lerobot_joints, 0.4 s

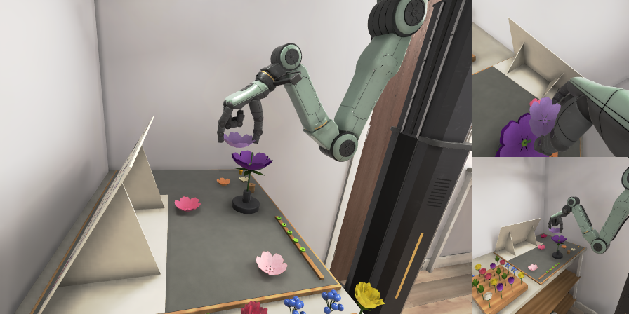R joints -20 8 135 1 -106 -1, 498 183 241, 0 1 -100, 93 38 0, 57, tips 20 5 149, 20 109 150, 8 52 83, -13 50 74. Torso joints 754. Base. Camera 437 836 391, 9 -95 -31, -99 -13 9
{"j1.pos": -20.5, "j2.pos": 8.3, "j3.pos": 134.5, "j4.pos": 1.5, "j5.pos": -105.9, "j6.pos": -0.7, "grip.pos": 49, "thumb_x.pos": 19.6, "thumb_y.pos": 4.8, "thumb_z.pos": 148.7, "index_x.pos": 19.5, "index_y.pos": 108.7, "index_z.pos": 149.9, "middle_x.pos": 8.0, "middle_y.pos": 52.2, "middle_z.pos": 82.7, "ring_x.pos": -13.2, "ring_y.pos": 49.8, "ring_z.pos": 73.6, "t1.pos": 754.1, "forward.pos": 0.0, "left.pos": 0.0, "turn_left.pos": 0.0}

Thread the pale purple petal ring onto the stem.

{"j1.pos": -17.9, "j2.pos": 3.4, "j3.pos": 139.7, "j4.pos": 6.9, "j5.pos": -106.6, "j6.pos": 1.6, "grip.pos": 36, "thumb_x.pos": 19.8, "thumb_y.pos": 11.7, "thumb_z.pos": 149.1, "index_x.pos": 19.8, "index_y.pos": 102.0, "index_z.pos": 150.5, "middle_x.pos": 7.9, "middle_y.pos": 52.2, "middle_z.pos": 82.6, "ring_x.pos": -13.2, "ring_y.pos": 49.8, "ring_z.pos": 73.6, "t1.pos": 754.1, "forward.pos": 0.0, "left.pos": 0.0, "turn_left.pos": 0.0}
